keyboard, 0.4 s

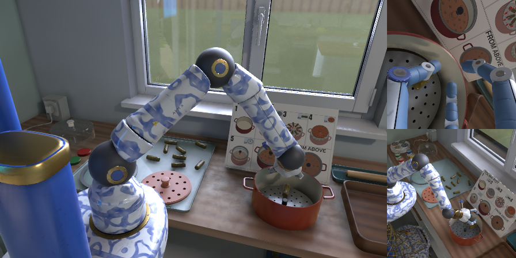R 338 577 840, 27 63 73, 92 -39 1, 37, tips 0 -27 147, 22 13 147, -23 13 147. Base. Camera 702, 0 45 89, 100 -1 0

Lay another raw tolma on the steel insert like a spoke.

> a77 r15 w45 q3 x1
